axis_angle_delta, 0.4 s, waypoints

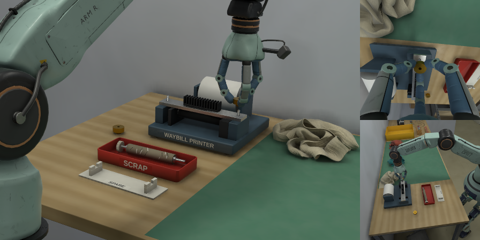R 541 -297 119, -2 0 -100, -72 69 2, 21, tips 0 -18 147, 16 10 146, -17 10 147. Base. Camera -737 -372 519, 93 15 -34, 17 -98 4

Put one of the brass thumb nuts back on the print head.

position: 0.2 0.1 -0.5; rotation: -0.04 -0.13 0.99 3.1; gripper: 0.7; thumb: 0.0 1.0 -0.4; index: -1.2 -0.7 -0.6; middle: 1.5 -0.8 -0.7
base: 0.0 0.0 0.0
